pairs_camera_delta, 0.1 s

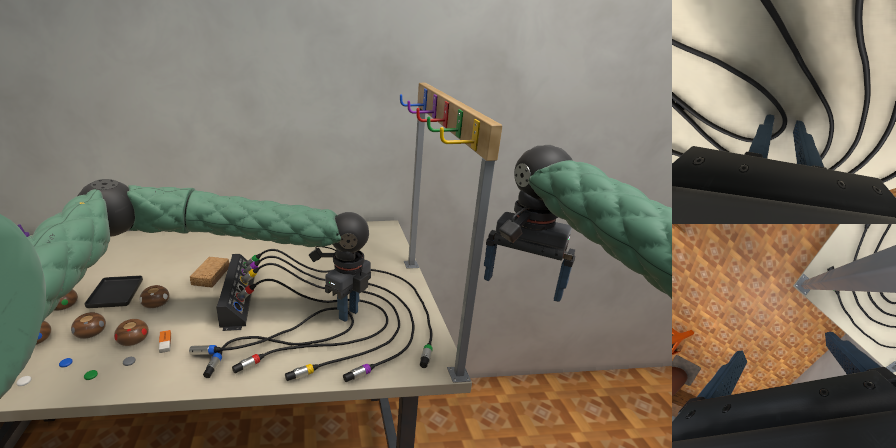R 336 106 801, 1 91 42, -82 -23 52, 110. L 30 206 1044, 1 90 43, 64 -33 69, 28. Camera 644, -1 -90 -43

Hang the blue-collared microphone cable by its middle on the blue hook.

R: position x=+0 y=+0 z=+0 | L: position x=+0 y=+1 z=+0 rotation rx=+0.0 ry=+0.0 rz=+0.1 grip=-28
